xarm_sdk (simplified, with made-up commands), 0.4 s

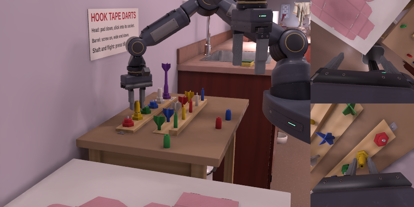R 612 -285 903, 0 0 -100, 94 35 0, 31. L 431 270 1140, 0 0 -100, 0 -100 0, 110. Camera 781 1034 1266, -17 -95 -26, -98 18 0
right.set_servo_cartesian([611.9, -285.5, 903.4, -179.9, 0.1, 110.6])
right.set_gripper_position(239)
left.set_servo_cartesian([430.8, 270.2, 1139.7, 180.0, 0.1, 0.0])
left.set_gripper_position(850)

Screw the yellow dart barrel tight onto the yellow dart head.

right.set_servo_cartesian([612.0, -286.1, 903.1, -179.9, 0.0, 166.0])
right.set_gripper_position(115)
left.set_servo_cartesian([430.8, 270.1, 1139.4, 180.0, 0.1, 0.0])
